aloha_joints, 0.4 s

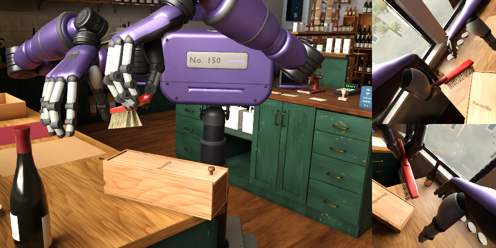R joints 91 65 -64 126 -113 92 -103, 697 -402 219, 5 16 -99, 95 -31 0, 168, tips 26 -19 216, 37 181 219, 7 183 219, -22 184 213, -49 180 180. L joints 98 -7 -56 55 71 -79 -10, 865 -215 325, 15 2 -99, -40 91 -5, 15, tips 29 -61 217, 37 -104 220, 7 -101 219, -21 -98 212, -48 -101 191. Torso joints 416. Camera 1813 -31 515, -97 -6 -25, -6 100 2
[1.714, -0.126, -0.984, 0.966, 1.232, -1.373, -0.173, 0.09, 0.029, -0.061, 0.217, 0.037, -0.104, 0.220, 0.007, -0.101, 0.219, -0.021, -0.098, 0.212, -0.048, -0.101, 0.191, 1.583, 1.137, -1.122, 2.193, -1.970, 1.604, -1.799, 1.00, 0.026, -0.019, 0.216, 0.037, 0.181, 0.219, 0.007, 0.183, 0.219, -0.022, 0.184, 0.213, -0.049, 0.180, 0.180, 0.416]

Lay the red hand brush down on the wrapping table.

[1.730, -0.201, -1.172, 0.823, 1.388, -1.197, -0.019, 0.00, 0.029, -0.089, 0.207, 0.036, -0.086, 0.214, 0.007, -0.093, 0.216, -0.021, -0.096, 0.212, -0.048, -0.101, 0.191, 1.577, 1.262, -1.073, 2.148, -1.902, 1.546, -1.983, 1.00, 0.026, -0.019, 0.216, 0.037, 0.182, 0.218, 0.007, 0.183, 0.219, -0.022, 0.184, 0.212, -0.048, 0.181, 0.179, 0.415]
